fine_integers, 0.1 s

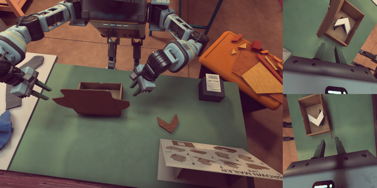R 668 -228 237, 0 43 -90, 100 2 1, 32. L 605 142 204, 14 -48 -87, -93 -35 4, 33. Base. Camera 981 189 899, -46 -1 -89, -7 100 2
66819,-22761,23684,-19539,-19975,-4507,3234,60514,14225,20448,22757,-15524,5734,3266,0,0,0

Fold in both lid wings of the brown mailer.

66853,-22776,23633,-19489,-20045,-4516,3234,63817,15159,21097,20208,-17472,6203,3266,0,0,0
